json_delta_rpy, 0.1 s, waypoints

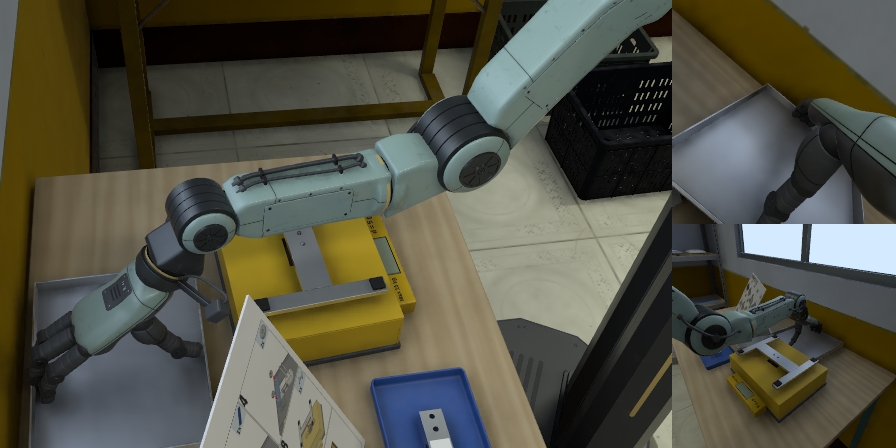R 587 506 17, -4 5 -100, 75 66 0, 115, tips 18 -38 131, 27 150 130, 5 153 130, -15 152 127. Base. Camera 207 970 951, 17 -65 -74, -94 -33 8

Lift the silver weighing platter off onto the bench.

{"arm": {"position": {"x": -1.2, "y": 0.1, "z": 6.0}, "rotation": {"roll": 0.0, "pitch": 0.4, "yaw": -0.1}, "thumb": {"thumb_x": 1.5, "thumb_y": 17.1, "thumb_z": 10.3}, "index": {"index_x": 0.0, "index_y": -10.0, "index_z": 5.0}, "middle": {"middle_x": 0.0, "middle_y": -6.7, "middle_z": 2.5}, "ring": {"ring_x": -0.9, "ring_y": -1.7, "ring_z": 1.4}}}
